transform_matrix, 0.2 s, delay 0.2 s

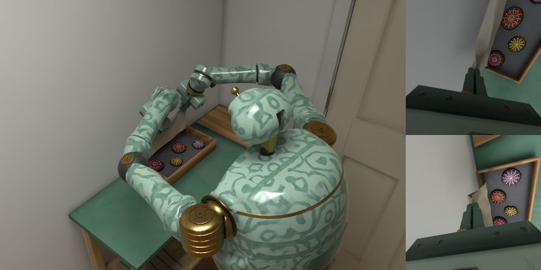R 658 -213 990, 46 6 -89, -88 -10 -46, 2. L 635 -17 990, 45 6 -89, -89 -11 -45, 2. Base. Camera -347 676 1944, 55 -55 -63, -70 -72 1
right matrix: 0.120 -0.879 0.461 0.658 -0.993 -0.105 0.059 -0.213 -0.004 -0.465 -0.886 0.990; gripper: 0.002
left matrix: 0.123 -0.886 0.447 0.635 -0.992 -0.108 0.059 -0.017 -0.004 -0.451 -0.892 0.990; gripper: 0.002
base: 0.000 0.000 0.000

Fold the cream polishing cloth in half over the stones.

right matrix: 0.122 -0.868 0.482 0.664 -0.993 -0.106 0.060 -0.224 -0.001 -0.486 -0.874 0.990; gripper: 0.000
left matrix: 0.121 -0.876 0.467 0.641 -0.993 -0.107 0.057 -0.029 0.000 -0.471 -0.882 0.989; gripper: 0.000
